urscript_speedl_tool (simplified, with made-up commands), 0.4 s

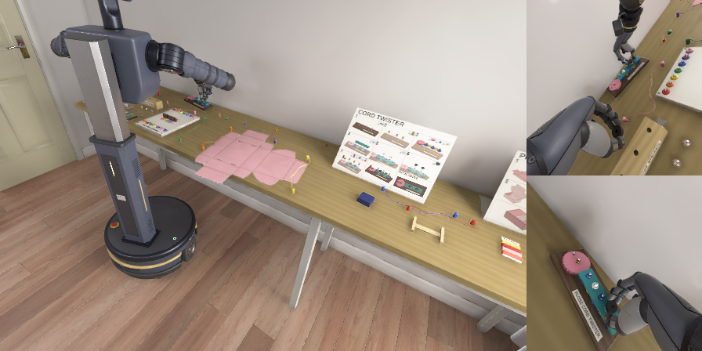R -348 664 1742, 0 100 0, 25 0 97, 20, tips 15 29 124, 24 64 125, 6 65 125, -10 40 66, -21 39 60. L -660 591 1709, 0 100 0, -84 1 -54, 19, tips 15 -30 125, 24 -63 125, 6 -64 126, -9 -41 62, -21 -39 57. Base. Camera 723, 5 59 81, 100 -8 0

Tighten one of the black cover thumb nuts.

right: speedl(in_tool([0.000, 0.000, 0.004, 0.00, 0.00, 0.17]), a=5)
right: rq_move(254)
right: set_thumb([0.007, 0.054, -0.021])
right: set_index([-0.003, -0.026, -0.009])
right: set_middle([-0.002, -0.024, -0.010])
right: set_ring([0.000, 0.000, -0.011])
right: set_little([0.002, 0.002, -0.009])
left: speedl(in_tool([0.000, 0.000, 0.000, 0.00, 0.00, 0.00]), a=5)
left: rq_move(245)
left: set_thumb([0.000, 0.000, 0.000])
left: set_index([0.000, 0.000, 0.000])
left: set_middle([0.000, 0.000, 0.000])
left: set_ring([0.000, 0.000, 0.000])
left: set_little([0.000, 0.000, 0.000])
set_base([0.000, 0.000, 0.000])
